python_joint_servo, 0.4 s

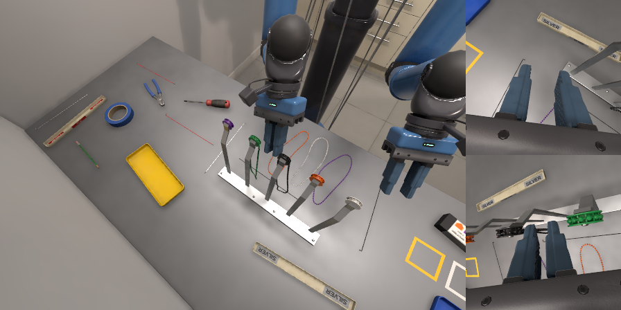R joints -21 15 122 -1 -102 -143, 547 -39 273, 54 19 -82, -18 -93 -33, 13. L joints -5 3 133 -12 -97 -167, 523 227 264, 63 16 -76, 24 -97 -1, 30. Torso joints 779. Base. Camera 785 4 712, -37 -25 -90, -45 89 -6
right.servo_j([-0.372, 0.256, 2.129, -0.022, -1.782, -2.497])
right.gripper.move(0.013)
left.servo_j([-0.081, 0.052, 2.318, -0.213, -1.691, -2.919])
left.gripper.move(0.030)
torso.move(0.779)
base.move(0.000, 0.000, 0.000)

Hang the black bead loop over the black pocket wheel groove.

right.servo_j([-0.417, 0.251, 2.278, -0.051, -1.924, -2.471])
right.gripper.move(0.023)
left.servo_j([-0.081, 0.052, 2.316, -0.213, -1.690, -2.919])
